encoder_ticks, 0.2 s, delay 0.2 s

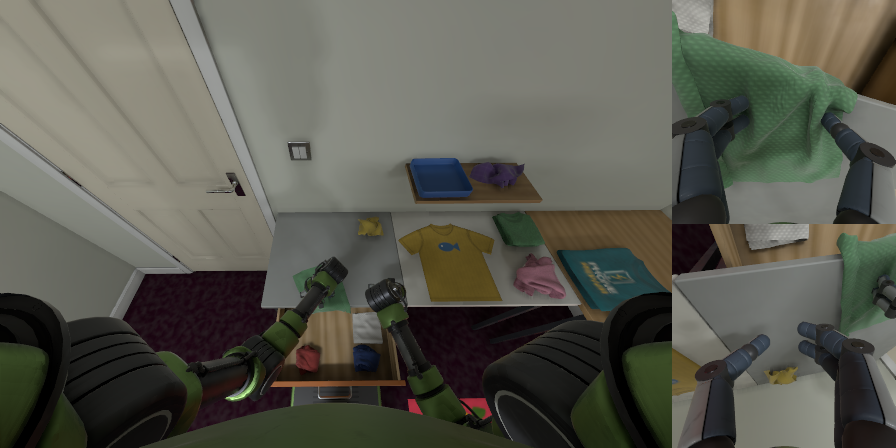R joints -22 -22 115 -38 -86 -60, 393 -169 907, 39 15 -91, -4 99 14, 30, tips 0 -24 146, 12 23 147, -12 23 147. L joints -33 4 77 -29 -108 -49, 397 72 817, 0 -1 -100, -19 98 -1, 80, tips 0 51 145, 12 -46 147, -12 -47 147. Torso joints 762. Base. Head 0 55. Camera 104 -1 1758, 57 0 -82, 0 -100 0
1798,1797,3352,1621,1073,1370,30,0,-24,146,12,23,147,-12,23,147,1671,2089,2928,1723,818,1495,80,0,51,145,12,-46,147,-12,-47,147,762,0,0,2048,2047,2673

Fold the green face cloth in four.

1798,1798,3351,1621,1073,1370,30,0,-25,146,12,23,146,-12,23,147,1686,2110,2900,1717,841,1480,78,0,50,146,12,-46,147,-12,-46,147,762,0,0,2048,2047,2673
